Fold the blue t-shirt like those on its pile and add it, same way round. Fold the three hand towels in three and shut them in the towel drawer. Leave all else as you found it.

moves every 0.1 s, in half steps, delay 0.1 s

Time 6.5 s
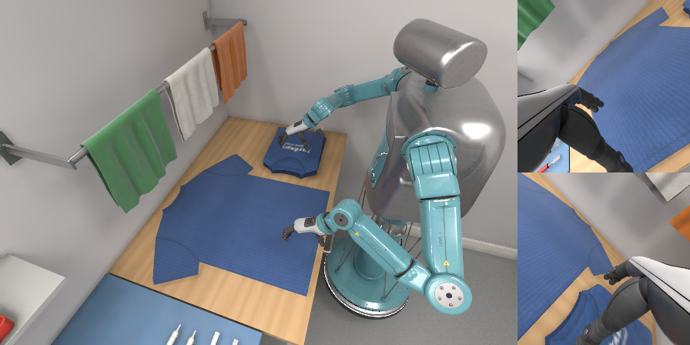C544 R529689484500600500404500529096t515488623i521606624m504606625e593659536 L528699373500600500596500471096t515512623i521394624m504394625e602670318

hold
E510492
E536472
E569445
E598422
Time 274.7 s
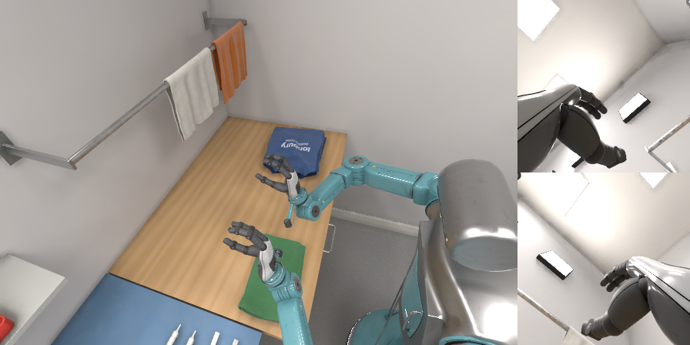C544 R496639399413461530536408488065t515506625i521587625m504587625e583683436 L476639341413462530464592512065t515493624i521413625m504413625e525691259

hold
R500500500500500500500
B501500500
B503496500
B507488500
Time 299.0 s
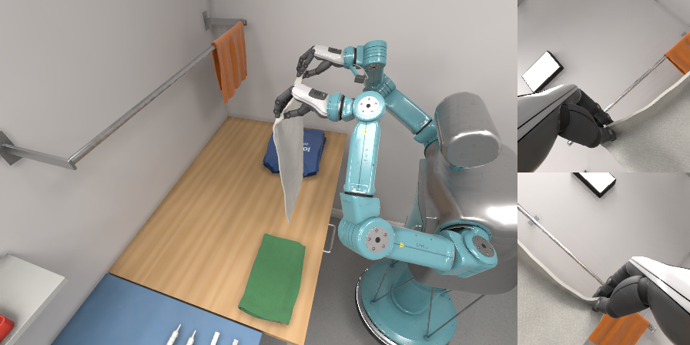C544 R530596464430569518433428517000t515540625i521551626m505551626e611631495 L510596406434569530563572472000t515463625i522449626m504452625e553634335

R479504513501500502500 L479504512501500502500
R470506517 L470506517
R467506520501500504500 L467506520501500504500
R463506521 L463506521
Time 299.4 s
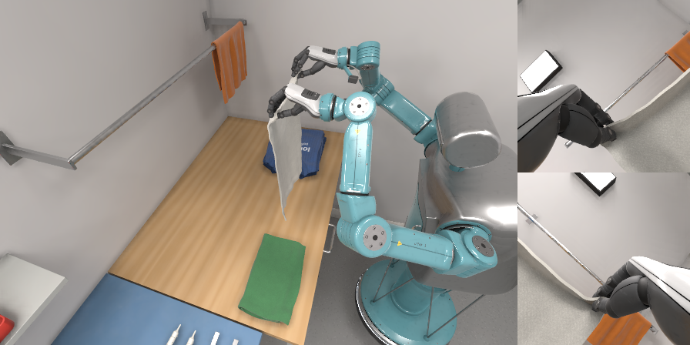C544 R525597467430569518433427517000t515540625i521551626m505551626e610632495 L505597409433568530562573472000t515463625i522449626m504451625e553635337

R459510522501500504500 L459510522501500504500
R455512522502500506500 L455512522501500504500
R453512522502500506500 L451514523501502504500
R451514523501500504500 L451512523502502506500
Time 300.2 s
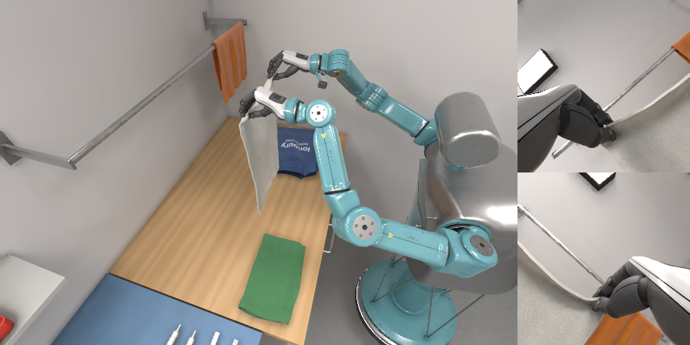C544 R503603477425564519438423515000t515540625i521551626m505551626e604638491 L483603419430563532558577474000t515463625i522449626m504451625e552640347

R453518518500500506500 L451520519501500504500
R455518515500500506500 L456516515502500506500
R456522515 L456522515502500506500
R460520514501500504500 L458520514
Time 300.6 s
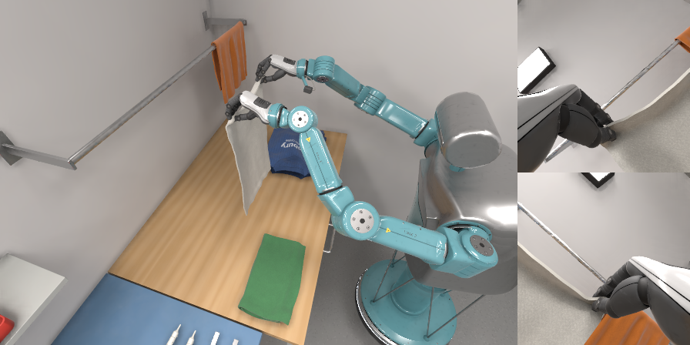C544 R493607480423561519441421515000t515540625i521551626m505551626e601640487 L473607423428561533555579475000t515463625i522449626m504452625e552641351

R466516512 L466516512501500504500
R472514510501500504500 L472512510501500504500
R475512506501500504500 L475512506
R485508505 L484508503501500502500
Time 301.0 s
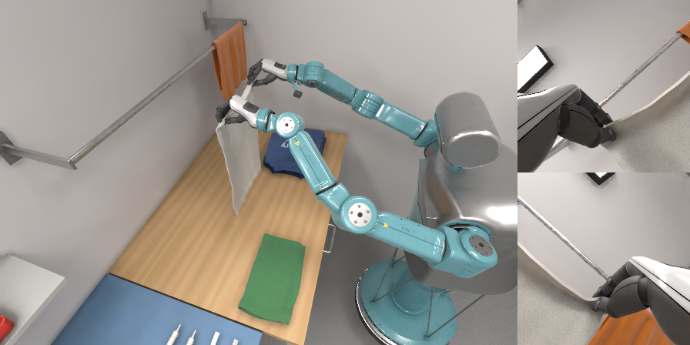C544 R487610483422559520443419515000t515540625i521551626m505551626e599640484 L467610425427559533554580475000t515463625i522449626m504452625e553641355

hold
hold
hold
hold
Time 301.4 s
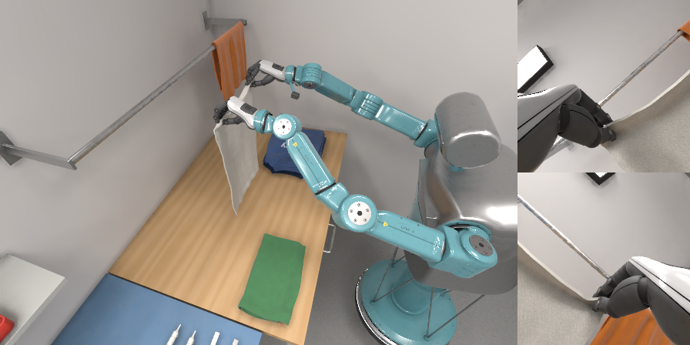C544 R486610483422559520443419515000t515540625i521551626m505551626e598641483 L466611425426559533553581475000t515463625i522449626m504452625e553642356

hold
L501498502
R498498501
hold
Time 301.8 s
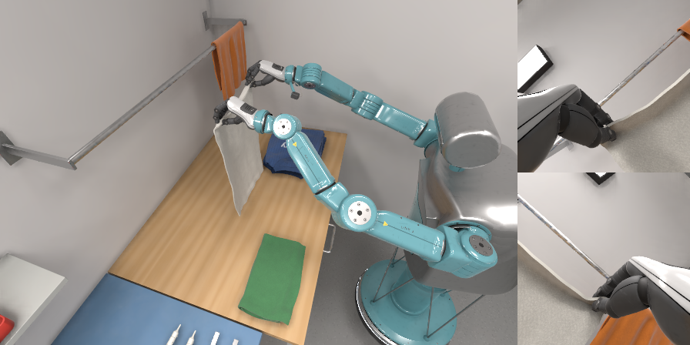C544 R486611483422559520443419515000t515540625i521551626m505551626e598641483 L466610426426559533554581475000t515463625i522449626m504451625e553641356

L500500500
hold
hold
hold
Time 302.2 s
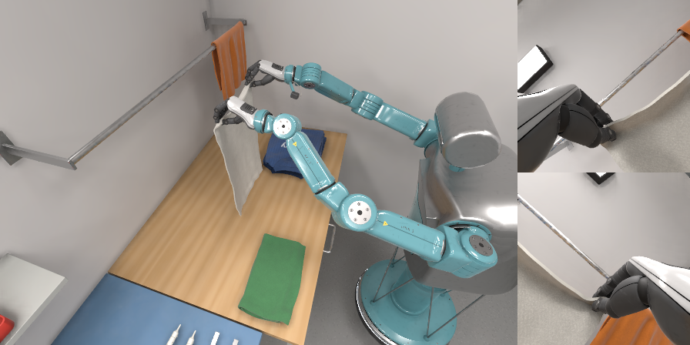C544 R486610483422559520443419515000t515540625i521551626m505551626e598641483 L465610426426559533554581475000t515463625i522449626m504451625e553641356

hold
hold
hold
hold
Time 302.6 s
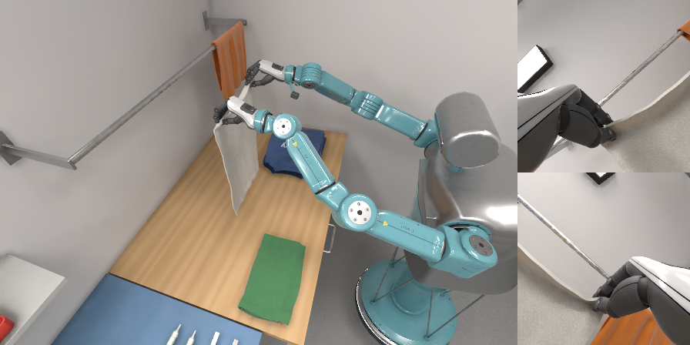C544 R486610483422559520443419515000t515540625i521551626m505551626e598641483 L465611426426559533554581475000t515463625i522449626m504451625e553641356

hold
hold
hold
hold
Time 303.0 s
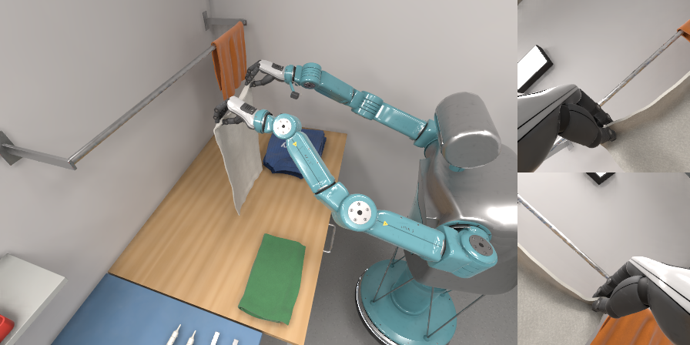C544 R486610483422559520443419515000t515540625i521551626m505551626e598641483 L465611426426559533554581475000t514463625i522449626m504451625e553641356

hold
hold
hold
hold
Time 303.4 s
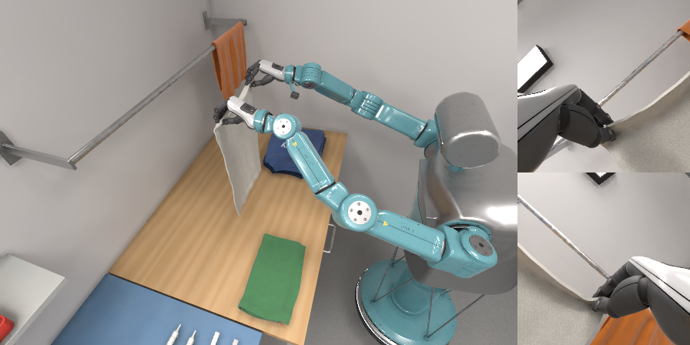C544 R486610483422559520443419515000t515540625i521551626m505551626e598641483 L465611426426559533554581475000t514463625i522449626m504451625e553641356

hold
hold
hold
hold
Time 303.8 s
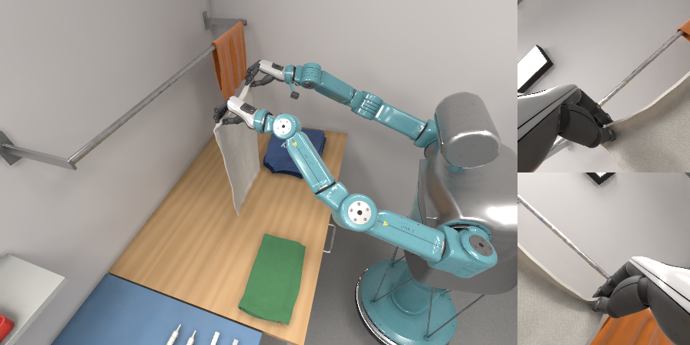C544 R486610483422559520443419515000t515540625i521551626m505551626e598641483 L465611426426559533554581475000t514463625i522449626m504451625e553641356

hold
hold
hold
hold
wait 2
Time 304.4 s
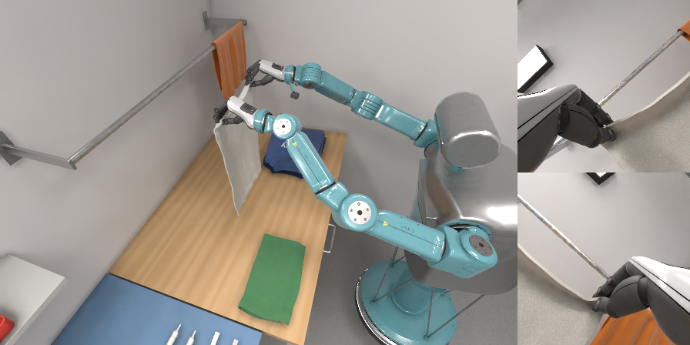C544 R486610483422559520443419515000t515540625i521551626m505551626e598641483 L465611426426559533554581475000t514463625i522449626m504451625e553641356

hold
hold
hold
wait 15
R507506496 L505506496
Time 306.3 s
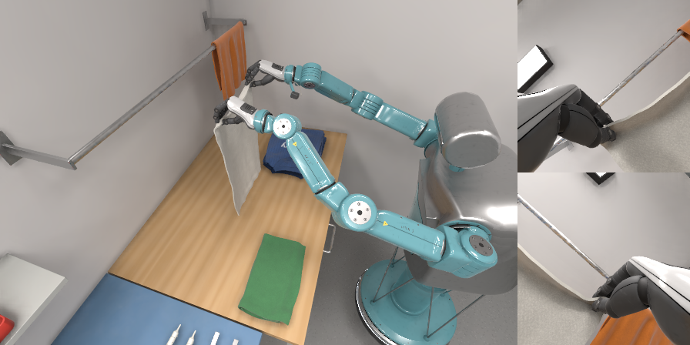C544 R486610483422559520443419515000t515540625i521551626m505551626e598641483 L465611426426559533554581475000t514463625i522449626m504451625e553641356

R512514492499500498500 L512514492499500498500
R516518490 L515518489
R517516488499500498500 L517518488499500498500
R520518489499500498500 L519518487499500498500
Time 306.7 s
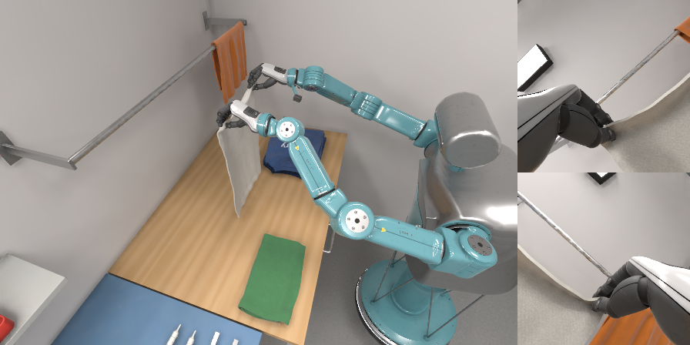C544 R489614481422560520442420515000t515540625i521551626m505551626e599644487 L469614423427560533554580475000t514463625i522449626m504451625e551646351

R522520490 L522518490499500498500
R525518492499500496500 L525518492499500496500
R527518493 L527518491
R528518490499500496500 L528520490499500496500e495512472
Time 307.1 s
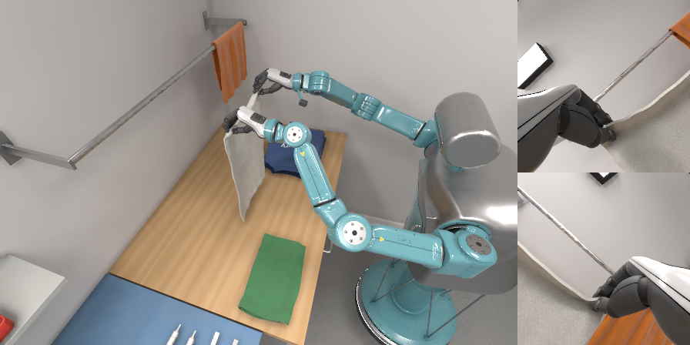C544 R494618479423561520441421515000t515540625i521551626m505551626e601648492 L474618421428561533556579475000t514463625i522449626m504451625e549650346

R528522490501500496500 L528522490498500494500
R530524490500500494500 L530522490496500495500
R532524489497500492500 L532524489496500495500
R532524489497500492500 L532524487497500492500
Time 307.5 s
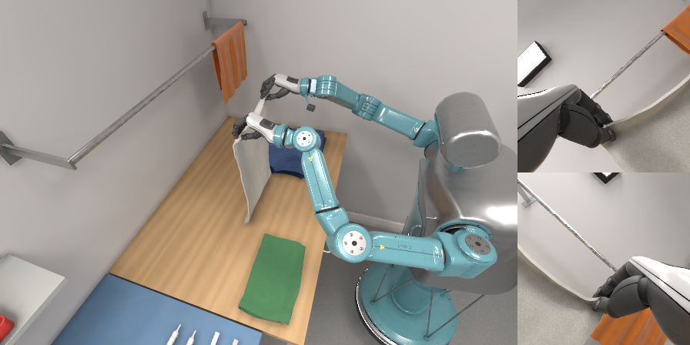C544 R501623477426564519438423516000t515540625i521551626m505551626e604651497 L481623419430564531558577474000t514463625i522449626m504451625e548653340

R532526487497500492500 L532524489497502492500
R532528489497500492500e518506521 L532528489497500492500
R534530488497498492500 L534530488496500493500
R534530488499500492500 L534530488496500493500
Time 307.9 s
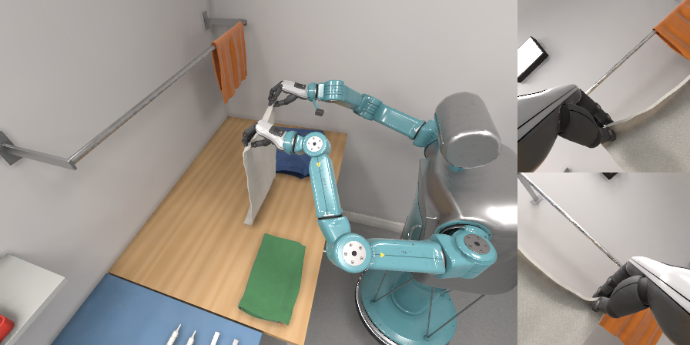C544 R508629474429568518434427517000t515540625i521551626m505551626e607653501 L488629416433568530562573472000t514463625i522449626m504451625e548657336

R534530488499500492500 L534532488497500491500
R533530486499500490500 L534532488497500491500
R536532488496500489500 L536532488494500489500
R536534488496500489500 L536532488494500489500e502504480
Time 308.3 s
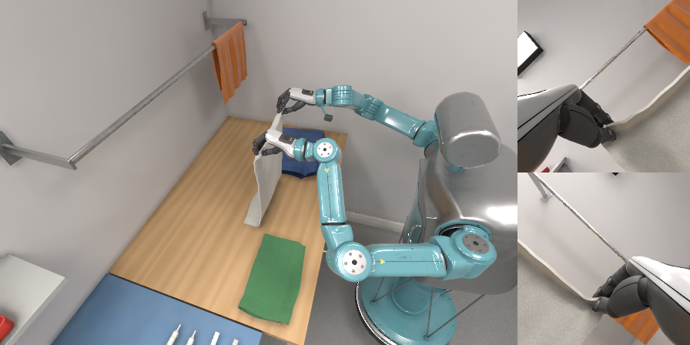C544 R516636471434573517429432518000t515540625i521551626m505551626e609656504 L496636414438573528567568470000t514463625i522449626m504451625e548660332

R536534488498500488500 L536534488494500489500
R536534488498500488500 L536536488494500489500
R536536488496500489500 L536536488496500489500
R536538488496500489500 L536536488496500489500
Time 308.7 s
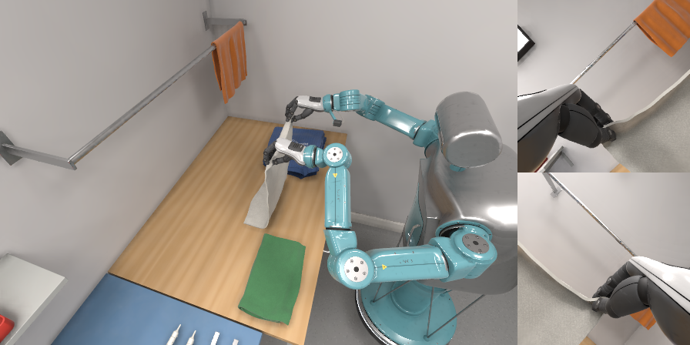C544 R524644468440578515424438519000t515540625i521551626m505551626e612658506 L504644411444578526571562468000t514464625i522449626m504451625e548662329

R536536488498500488500 L536536488494500489500
R536536488498500488500 L536536488494500489500
R536536488498500488500 L536536488494500489500
R536536488496500489500 L534536488494500489500m502514492
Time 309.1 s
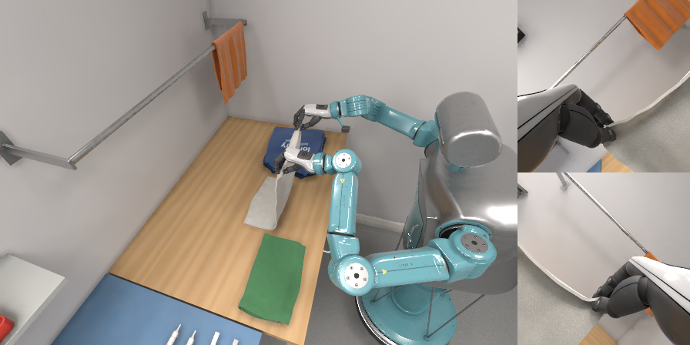C544 R531651466446583514420444520000t515540625i521551626m505551626e613660508 L511651408449583523575556466000t514464625i522449626m504451625e548664327

R535536486496500489500e509502508 L534536488495500487500
R533536486497500486500 L536536488495500487500
R534534488497500486500 L536534488494500489500t506458478e501504489
R534534488498500488500 L534534488494500489500i495529484
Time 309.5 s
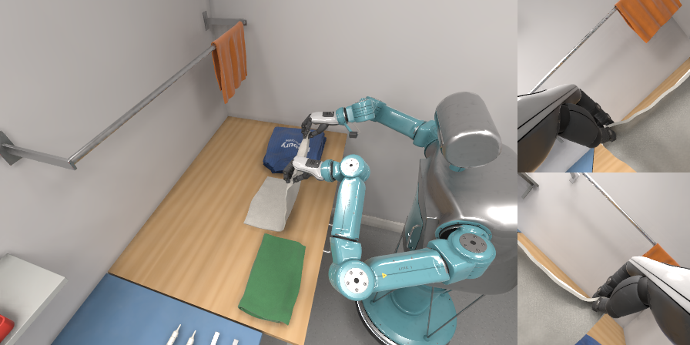C544 R540660463454588512415453522000t515540625i521551626m505551626e615662510 L520660405456588520580548464000t514464625i522449626m503451626e548667324

R534534488498500488500 L534534488494500489500
R534534488496500489500 L534534488494500489500
R534534488496500489500 L532534489494500489500
R532532489498500488500 L532532489496500489500
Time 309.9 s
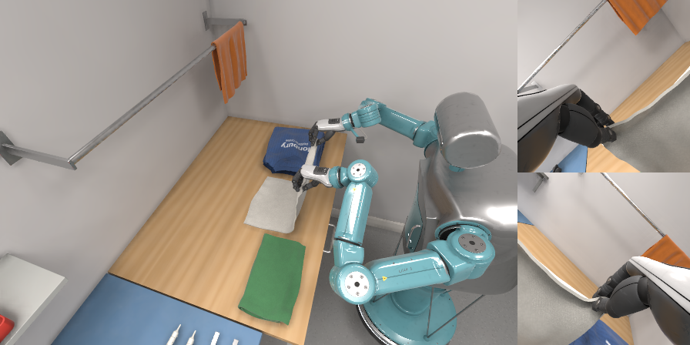C544 R548668460461592510411460523000t515540625i521551626m505551626e617664510 L527668402463592516583540462000t514464625i522450626m503452626e549669323

R530532490498500488500 L532532489496500489500m502514492
R530532490497500491500 L530530490494500489500e502496493
R530530490497500491500 L528530490494500489500t506457477e503484484
R528528490499500490500 L528530490495500491500e502480482
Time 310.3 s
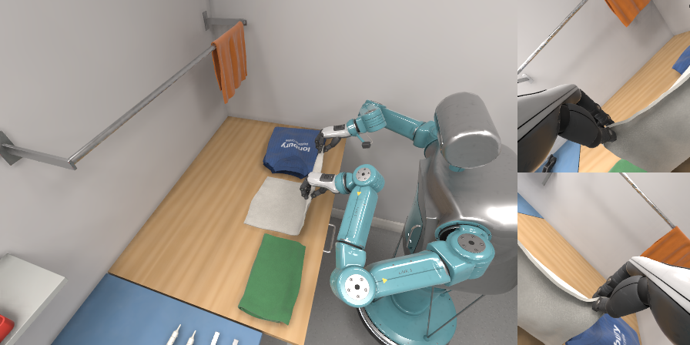C544 R555675458468594508409467523000t515540625i521551626m505551626e617667511 L534675400470595513586532461000t514464625i522450626m504452626e549669321

R526528489499500490500 L528530490497500491500e502482482
R527528491497500491500e506494504 L527528491497500491500e503482484
R527526491497500491500e509482508 L525524492497500491500e504482486
R525524492499500490500e506488506 L525524492496500493500e501490491
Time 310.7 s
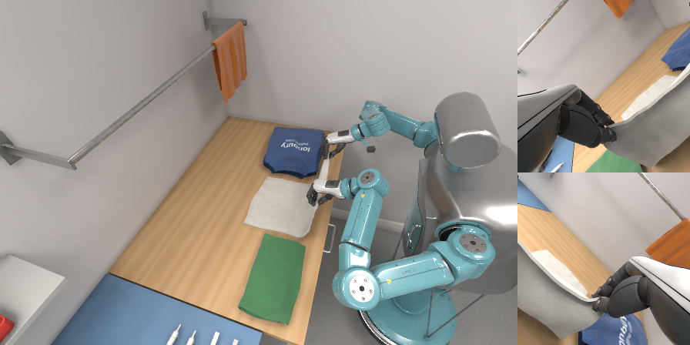C544 R561681455475597506406474524000t515540625i521551626m505551626e619666512 L540681398476597511588526460000t514464625i522450626m504452626e550665318

R523524492499500492500e506490504 L523524492496500493500e502490493
R521524493497500492500e508486506 L521522493497500492500e503486490
R521520493497500492500e506490504 L521520493497500492500e502490493
R519518494498500494500e503496503 L521520493497500492500e501496496
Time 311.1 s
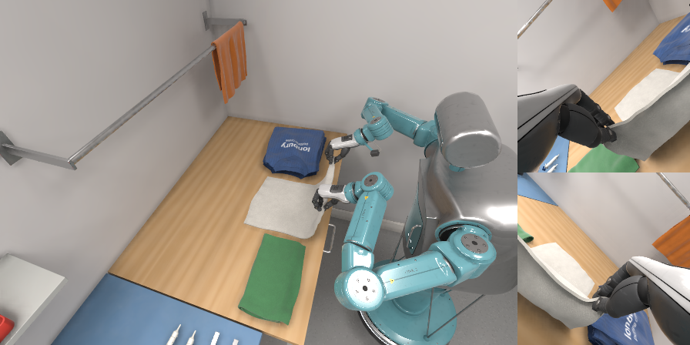C544 R565685454480598505405479524000t515540625i521551626m505551626e620664513 L545685396481598509589521460000t514464625i522450626m504452626e550663316

R517520494498500494500e503494503 L517518494498500494500e502496495
R517518494498500494500e503492503 L517518494496500495500e502492495
R515514495500500494500e503492501 L515514495496500495500e499492498
R509508497e500494500 L509510497499500496500e501496497
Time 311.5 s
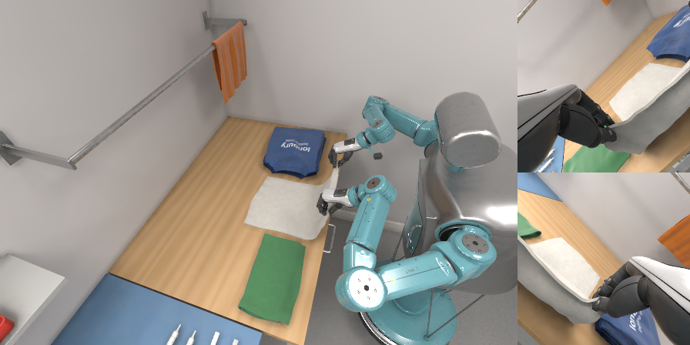C544 R570690452484599504404484525000t515540625i521551626m505551626e621663513 L549690395485599506590516459000t514464625i522450626m504452626e550662315

R502504499499500498500
R500500500 L500500500
hold
hold
hold
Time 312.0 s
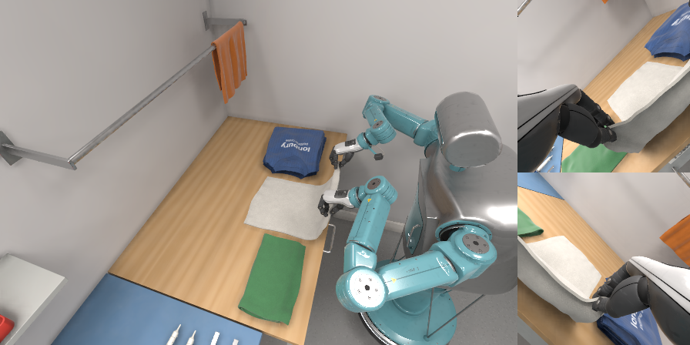C544 R570690452485599504404484525000t515540625i521551626m505551626e621662513 L550690395486599506590516459000t514464625i522450626m504452626e550662315

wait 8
R496508501499500496500 L494508502499500496500
R493518504497500492500 L486514503497500492500
R490524508499500490500 L482520502495500491500
R486524507498500488500 L480522505495500491500
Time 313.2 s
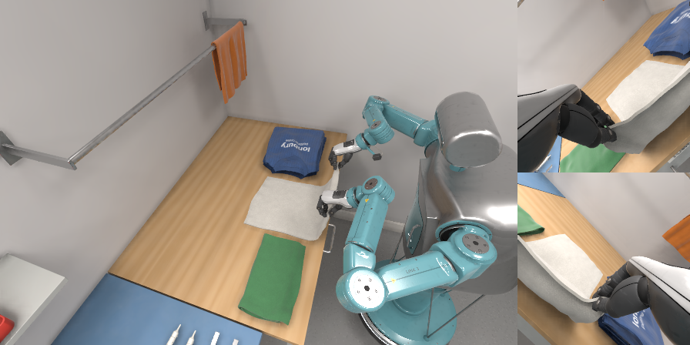C544 R569693453489599503404488525000t515540625i521551626m505551626e621664514 L548692395489599505591512459000t514464625i522450626m504452626e551663315

R484524508496500489500 L479522505496500489500
R482526508496500489500 L477524506496500489500
R478528510498500488500 L473526507494500489500
R476530510499500490500 L471528508495500491500
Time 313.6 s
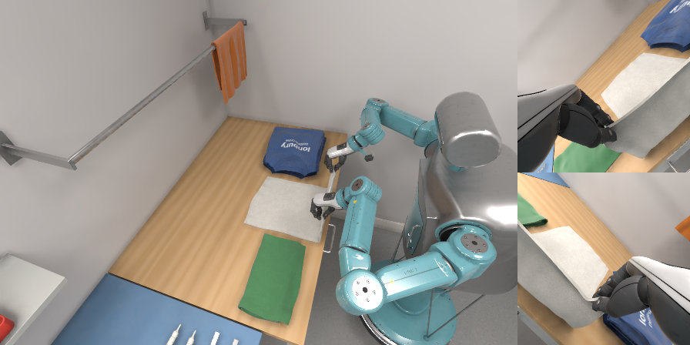C544 R566697454496600501403496525000t515541625i521551626m505551626e621666514 L544697396496600502591504459000t515465625i522450626m504452626e551665315

R472528512497500491500 L469530508497500491500
R468528513497500491500 L468530511497500491500
R466530512499500490500 L466530512495500491500
R464530512499500490500 L466532512494500489500
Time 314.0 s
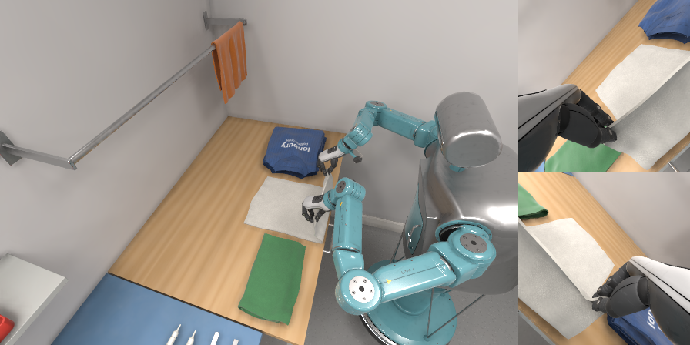C544 R560705457506600498403506525000t515541625i521551626m505551626e619670512 L537704398505600498591495459000t515465625i522450626m504452626e550669318

R466530512497500491500 L466532512496500489500
R467532514497500491500 L466532512497500491500t506456477
R468534513499500490500 L468534511495500491500
R470534510499500490500 L470536510495500491500e497506516
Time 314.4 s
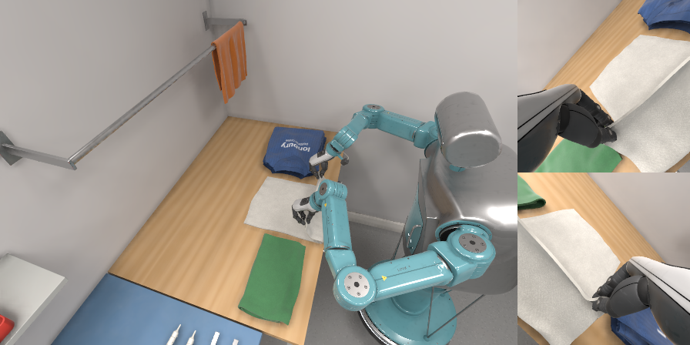C544 R552711459514599496404514525000t515541625i521551626m505552626e616673510 L530711401513599494590486459000t515465626i522450626m504452626e549672321

R472534510497500491500e488506489 L472536510497500492500
R473534509497500492500 L472534510497500492500
R476534510497500492500 L473534509497500492500
R478534510497500492500 L475534508496500493500
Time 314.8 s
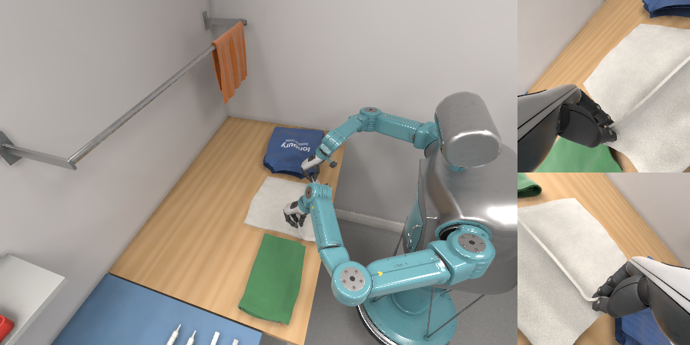C544 R547719461521598494405522524000t515541625i521551626m505552626e614675507 L524718403520598491589478460000t515465626i522450626m504452626e549674325

R480530509500500494500 L479532507496502493500
R481528506500500494500 L481530506497500492500
R483528506498500494500 L482528504498500494500
R486526507498500494500 L482526504499500496500
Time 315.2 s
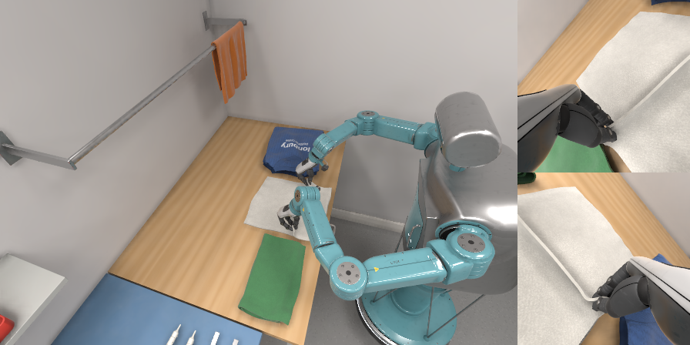C544 R543725462527596493407528524000t515541625i521551626m505552626e611677504 L520725404525596489587472460000t515465626i522450626m504452626e549676330

R487522505 L487522505499500496500
R489518504499500496500 L489518504497500497500
R493510504 L494512502
L498504501
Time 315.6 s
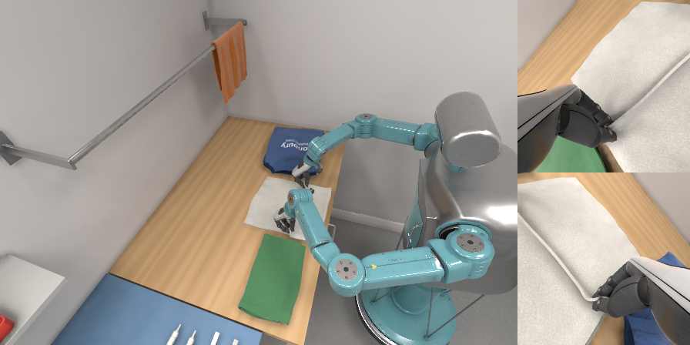C544 R540730463530595492408531524000t515541625i521551626m505552626e610679502 L517730405528595487587469461000t515465626i522450626m504452626e549678332

hold
hold
R496502501501500504500t505538479 L496500501503500503500t506457478i495527485
R492502503503500508500t504525487i498484492m499495495 L492500503504500505500t504470486i497516492m501504495
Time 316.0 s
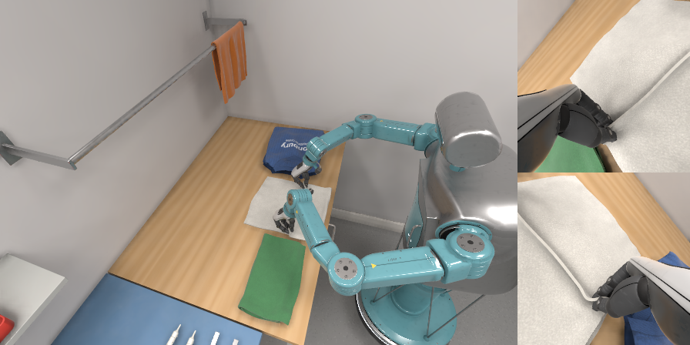C544 R540730464530595492408531524000t515541625i521551626m505552626e610679502 L517730405528595487587470461000t515465626i522450626m504452626e549678332

R491500503503500508500t501499497i500506499m499512498 L491500503503500508500t501496496i499493499m500486499
R491500503503500508500t500479500i500523500m499521499 L491500503503500508500t500516499i499478501m500472502
R491500503503500509500t501475501i500523500 L491502503503500508500t500520499i500474499m500478500
R492500501503500509500t501477501i500521499m500516500 L491502503505500509500t500520500i499478499m500483499
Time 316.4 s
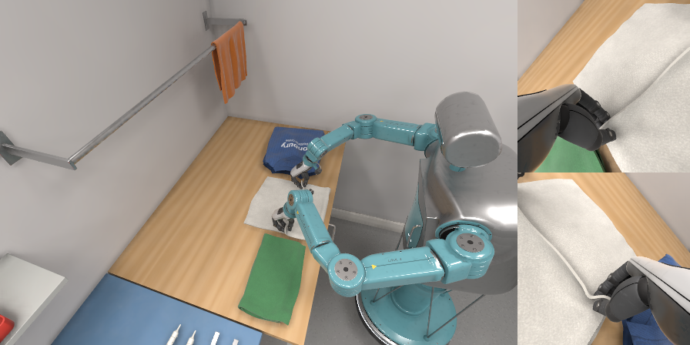C544 R538730464524597494406525524018t515532624i521564626m504566625e610679503 L515730406522597490588475460020t515470624i521438626m504433627e549678332

R490500501501500508500t500490500i500508499m500507500 L491500503505500509500t500509500i499491499m500494498
R491500503501500508500t500498500i500502500 L491500503503500508500t500502500m500498500
R491500505503500509500 L491500505503500508500i500501501
R491500503503500509500 L493500504504500507500
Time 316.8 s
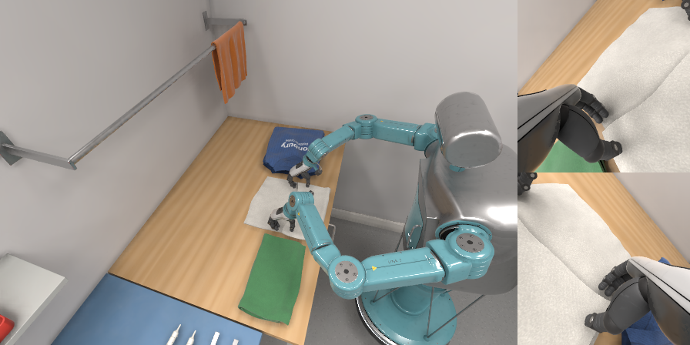C544 R535730465518598495405518525045t515517624i521577625m504576625e611680503 L513730407516598492590482459045t515483624i521423625m504423625e549679331

R490498501503500508500t500501500 L492498503504500507500
R492498501503500508500 L491498503503500509500
R491498503501498508500 L491498503503500509500
R491498503501500508500 L491498503504500507500
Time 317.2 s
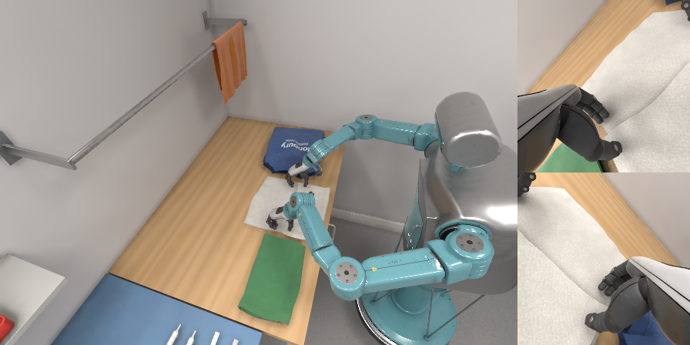C544 R533730465511599497404512525044t515517625i521576626m504576625e612680504 L510730408510599495590488459044t515483624i521424626m504424625e550680330

R491498503503500509500 L491498503504500507500
R490498501503500508500e501494504 L491496503503500508500
R489488504 L489486504e496488501
R487476505501500502500 L485476505501500502500
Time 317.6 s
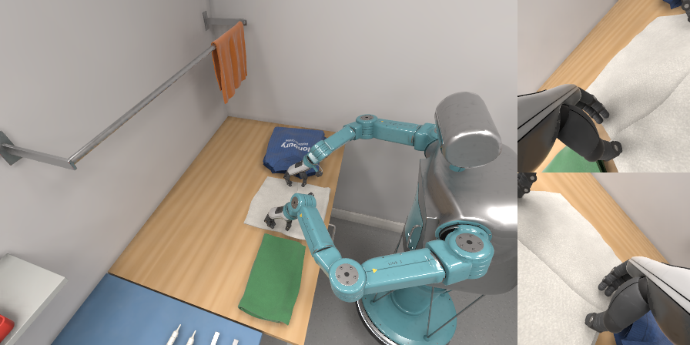C544 R531729466506600499403506525043t515518625i521576626m504576625e612680504 L509730409506600497591494459044t515483624i521424626m504424625e550680329

R483470506 L482472508
R477472508 L480472509
R472480510 L472480510501502502500
R468492513501500502500 L466492512
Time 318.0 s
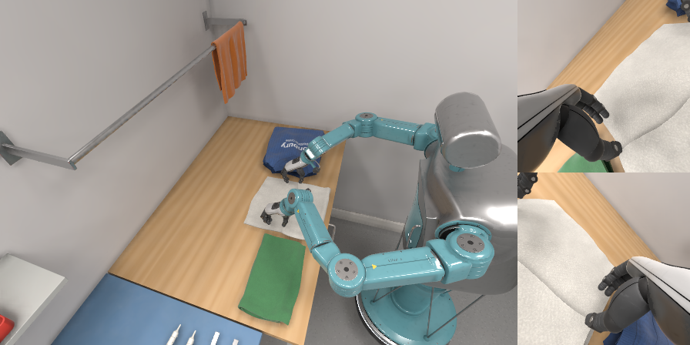C544 R527724468505600499403505525043t515518625i521576626m504576625e610677503 L505724410505600498591494459044t515483624i521424626m504424625e549677332

R463498515501500504500 L463498515501502504500
R460500518499500504500 L460500518501504504500
R458500519499500504500 L458500519503504503500
R458500519501500504500 L456500519503502503500
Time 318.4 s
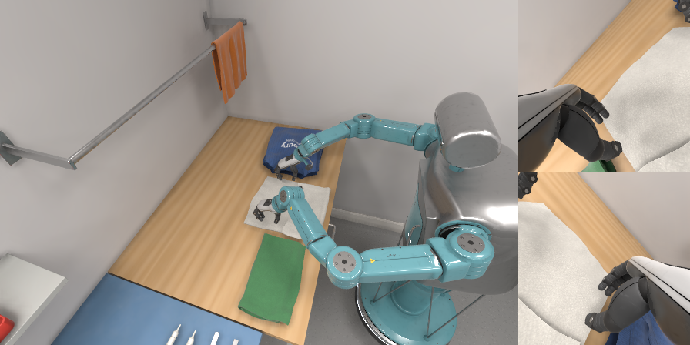C544 R518723471503600499403503525043t515518625i521576626m504576625e606677498 L496723414503600498590496456044t515483624i521424626m504424625e548676339

R458498519501500504500 L458500519501502504500
R460498518501500504500 L460500518501502504500
R464500519501500504500 L463500517501502504500
R471500514 L471500514501502504500
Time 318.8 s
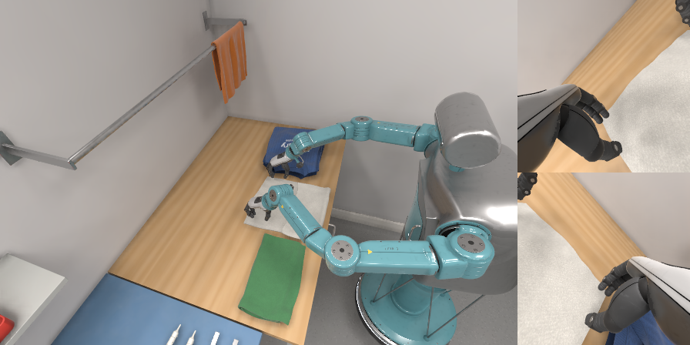C544 R510723475501600499403502525043t515518625i521576626m504576625e602676494 L487723418502600500589498455044t515483624i521424626m504424625e549675346

R484500508 L484500510
R494500502501500502500
hold
L499500498
